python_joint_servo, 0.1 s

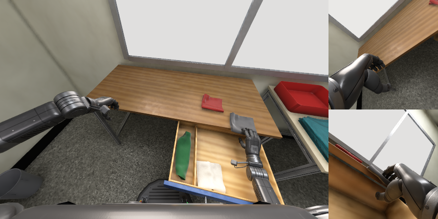R joints -20 23 16 82 16 29 12, 401 -489 823, 85 -19 -49, 48 -11 87, 53, tips 15 14 124, 21 82 126, 4 81 125, -13 80 122, -28 82 110. L joints 50 71 -56 124 50 -61 44, 439 272 993, 8 -2 -100, -97 21 -8, 56, tips 15 -11 125, 21 -82 125, 4 -83 126, -13 -83 121, -27 -85 109. Torso joints 357. Base. Head 0 49. Camera 70 1 1446, 66 0 -75, 0 -100 0
right.servo_j([-0.355, 0.403, 0.279, 1.436, 0.272, 0.501, 0.217])
right.gripper.move(0.053)
right.move_thumb(0.015, 0.014, 0.124)
right.move_index(0.021, 0.082, 0.126)
right.move_middle(0.004, 0.081, 0.125)
right.move_ring(-0.013, 0.080, 0.122)
right.move_little(-0.028, 0.082, 0.110)
left.servo_j([0.874, 1.238, -0.976, 2.169, 0.870, -1.058, 0.763])
left.gripper.move(0.056)
left.move_thumb(0.015, -0.011, 0.125)
left.move_index(0.021, -0.082, 0.125)
left.move_middle(0.004, -0.083, 0.126)
left.move_ring(-0.013, -0.083, 0.121)
left.move_little(-0.027, -0.085, 0.109)
torso.move(0.357)
base.move(0.000, 0.000, 0.000)
head.move(-0.001, 0.849)

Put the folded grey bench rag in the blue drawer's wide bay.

right.servo_j([-0.364, 0.398, 0.293, 1.472, 0.275, 0.457, 0.207])
right.gripper.move(0.049)
right.move_thumb(0.015, 0.018, 0.124)
right.move_index(0.022, 0.082, 0.126)
right.move_ring(-0.013, 0.074, 0.122)
right.move_little(-0.028, 0.079, 0.110)
